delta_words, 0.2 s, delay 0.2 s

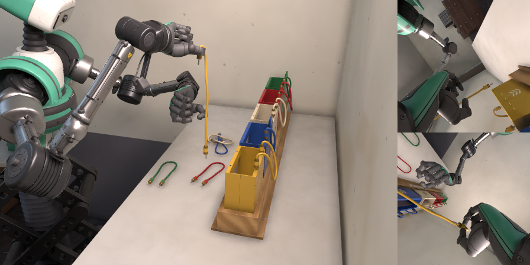R 10 205 911, 91 21 35, -39 15 91, 0, tips 19 36 106, 20 56 108, 6 45 63, -10 43 56, -22 42 51. L -7 401 947, 59 11 -80, 80 1 60, 10, tips 18 -29 106, 18 -65 107, 7 -43 74, -10 -40 66, -21 -39 59. Base. Camera 641, 0 42 91, 100 1 0

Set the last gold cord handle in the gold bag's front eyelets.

R up 6 away 1 tipaway 1 tipright 1t502513494i501487493r500500500l500500500 L right 2 up 1 near 5 cw 1 open 1t500500500i500499500m500500500r500500500l500499499 B500500500
